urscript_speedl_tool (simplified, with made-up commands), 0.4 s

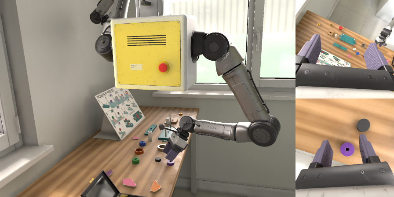R 73 568 1146, -58 81 -8, -14 0 99, 58. L -143 5 1609, 82 57 2, 2 0 -100, 94. Base. Camera 620, -1 25 97, 100 4 0

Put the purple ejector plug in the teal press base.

right: speedl(in_tool([-0.017, 0.002, 0.018, 0.02, 0.00, 0.01]), a=5)
right: rq_move(119)
left: speedl(in_tool([0.000, 0.000, 0.000, 0.00, 0.00, 0.00]), a=5)
left: rq_move(0)
set_base([0.000, 0.000, 0.000])
